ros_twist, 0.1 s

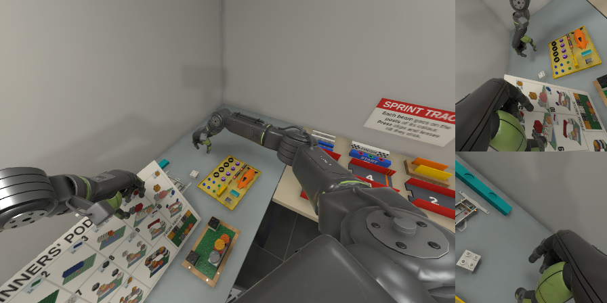R 656 -228 887, 0 -1 -100, 85 52 -1, 27, tips 15 17 124, 15 76 125, 6 43 74, -10 41 66, -22 39 59. L 401 59 1042, 0 1 -100, -70 71 0, 27, tips 15 -18 124, 15 -75 125, 7 -43 74, -10 -40 66, -22 -39 60. Base. Camera 96 -41 1440, 62 -36 -70, -50 -87 0

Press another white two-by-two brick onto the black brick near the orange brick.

right_twist: {linear: {x: 0.000, y: 0.000, z: 0.000}, angular: {x: 0.00, y: 0.00, z: 0.00}}
right_gripper: {position: 0.027}
right_thumb: {thumb_x: 0.000, thumb_y: 0.000, thumb_z: 0.000}
right_index: {index_x: 0.000, index_y: 0.000, index_z: 0.000}
right_middle: {middle_x: 0.000, middle_y: 0.000, middle_z: 0.000}
right_ring: {ring_x: 0.000, ring_y: 0.000, ring_z: 0.000}
right_little: {little_x: 0.000, little_y: 0.000, little_z: 0.000}
left_twist: {linear: {x: 0.000, y: 0.000, z: 0.000}, angular: {x: 0.00, y: 0.00, z: 0.00}}
left_gripper: {position: 0.027}
left_thumb: {thumb_x: 0.000, thumb_y: 0.000, thumb_z: 0.000}
left_index: {index_x: 0.000, index_y: 0.000, index_z: 0.000}
left_middle: {middle_x: 0.000, middle_y: 0.000, middle_z: 0.000}
left_ring: {ring_x: 0.000, ring_y: 0.000, ring_z: 0.000}
left_little: {little_x: 0.000, little_y: 0.000, little_z: 0.000}
cmd_vel: {linear: {x: 0.000, y: 0.000}, angular: {z: 0.00}}
